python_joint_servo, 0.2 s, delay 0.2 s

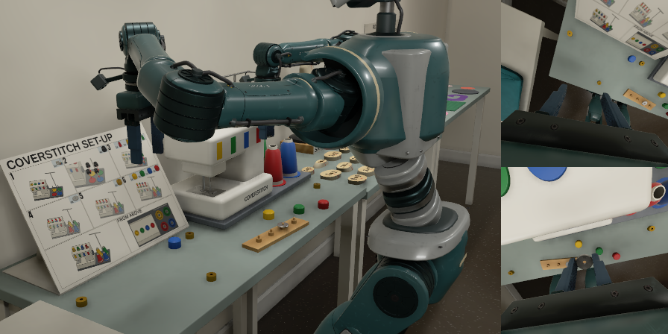R joints 95 46 -91 118 -86 90 -108, 394 -157 228, 1 0 -100, 0 -100 0, 29. L joints 119 79 -102 118 -77 102 -131, 356 357 304, -1 -1 -100, 16 -99 1, 64. Torso joints 378. Base. Camera -363 1148 599, 50 -81 -30, -85 -53 0
right.servo_j([1.658, 0.798, -1.596, 2.054, -1.507, 1.569, -1.885])
right.gripper.move(0.029)
left.servo_j([2.069, 1.386, -1.777, 2.060, -1.343, 1.775, -2.289])
left.gripper.move(0.064)
torso.move(0.378)
base.move(0.000, 0.000, 0.000)

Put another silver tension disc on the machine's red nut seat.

right.servo_j([1.762, 0.762, -1.514, 1.786, -1.401, 1.717, -2.099])
right.gripper.move(0.021)
